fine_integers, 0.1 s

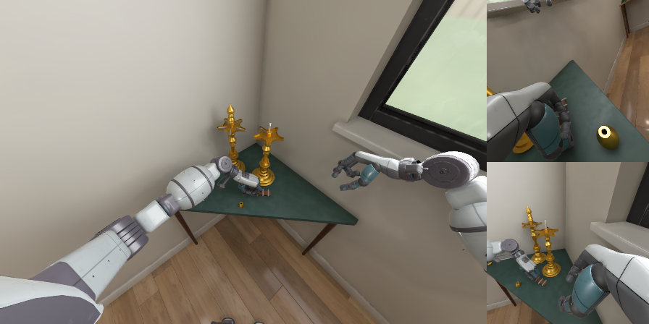R 528 -302 307, -11 49 -87, 97 22 1, 19, tips 22 30 153, 23 85 154, 9 54 92. L 626 12 9, -2 -15 -99, -9 98 -15, 0, tips 24 -48 133, 27 -68 136, 9 -54 93. Base. Head 6 48. Camera 135 8 804, 67 7 -74, 10 -100 0
52813,-30200,30721,-16793,-21129,-4570,1908,2154,3045,15296,2282,8546,15440,876,5439,9248,62566,1178,923,1356,-31065,2369,0,2430,-4810,13267,2735,-6790,13578,880,-5443,9308,0,0,0,995,8388

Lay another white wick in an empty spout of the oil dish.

52844,-30198,30718,-16792,-21127,-4568,1946,2194,3003,15294,2277,8524,15440,872,5459,9198,62557,1155,714,1357,-31055,2385,0,2530,-5110,13067,2835,-6290,13278,879,-5343,8908,2,0,0,984,8388
